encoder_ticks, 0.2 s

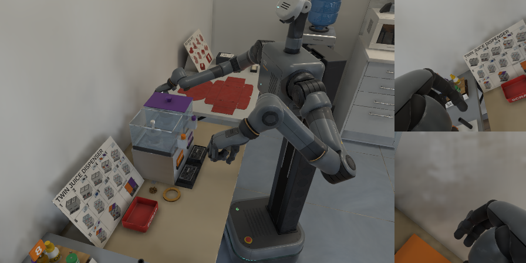R joints 7 56 -21 94 24 -53 53, 588 -466 202, 6 -3 -100, 91 -40 6, 46, tips 17 15 123, 26 78 125, 6 78 124, -13 40 67. L joints -7 59 39 130 74 -90 9, 449 430 504, 9 -1 -100, -98 17 -9, 20, tips 17 -21 123, 26 -71 125, 6 -43 74, -13 -40 66. Torso joints 767. Base. Camera 644 1095 1115, -14 -79 -59, -99 17 1
2125,2690,1812,3112,2317,1451,2655,46,17,15,123,26,78,125,6,78,124,-13,40,67,1966,2724,2487,3531,2887,1023,2156,20,17,-21,123,26,-71,125,6,-43,74,-13,-40,66,767,0,0,2048

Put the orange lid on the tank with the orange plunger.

2142,2638,1787,2999,2278,1530,2652,47,17,15,123,26,78,125,6,78,124,-13,40,66,1966,2724,2487,3531,2887,1023,2156,20,17,-21,123,26,-71,125,6,-43,74,-13,-40,66,767,0,0,2048
